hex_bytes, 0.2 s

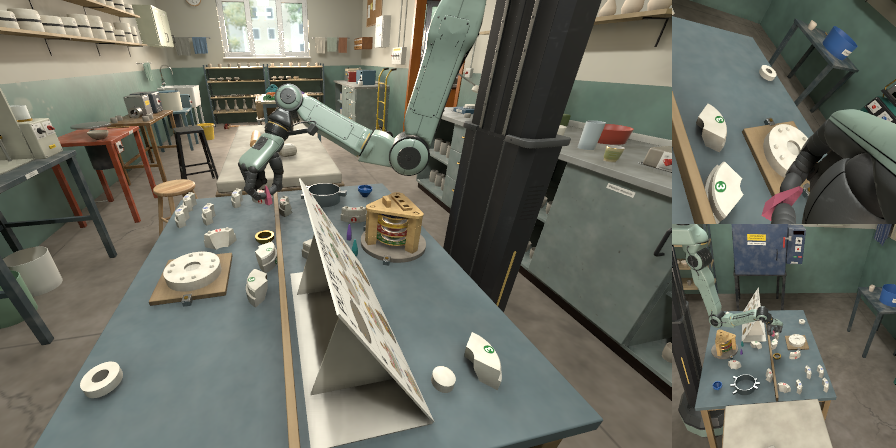R -192 330 754, 0 100 1, -68 1 -73, 1, tips 22 41 128, 24 69 131, 8 55 76, -13 51 68. Base. Camera 501, 0 48 88, 100 1 0

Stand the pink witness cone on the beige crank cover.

9538CA7607FE7F2A98FF0800800800800800800800800800800800800800800800
